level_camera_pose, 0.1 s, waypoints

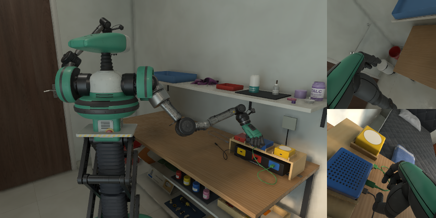R 499 513 1082, 6 99 10, 53 5 -84, 13, tips 18 27 106, 17 67 108, 7 44 74, -10 40 66, -22 40 59. L -363 10 1590, 0 100 0, -2 0 -100, 96, tips 15 12 123, 21 -106 124, 4 -106 125, -13 -107 122, -28 -104 102. Base. Camera 636, 0 26 97, 100 1 0
R625628521506599510553505416013t500500500i500500500m500500500r500500500l500500500 L409503647500600500498500400096t500500500i500500500m500500500r500500500l500500500 B500500500

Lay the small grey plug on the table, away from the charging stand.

R613621519505599511570505429014m500500499l501500501 L409502647500600500498500400096 B500500501
